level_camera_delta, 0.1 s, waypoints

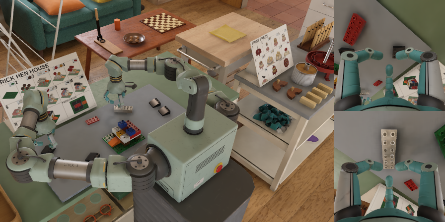R -197 1066 1283, 0 100 0, -51 0 -86, 32, tips 0 -24 132, 21 12 132, -21 12 133. L -446 1015 937, 0 100 0, -95 0 -31, 32, tips 0 24 132, 21 -12 132, -20 -12 132. Base. Camera 1965, 4 65 76, 100 -6 0

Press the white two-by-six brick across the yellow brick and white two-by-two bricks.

R500506500500501501499t500500500i500500500m500500500 L501499500500500500499t500500500i499500500m500500500 B500500501
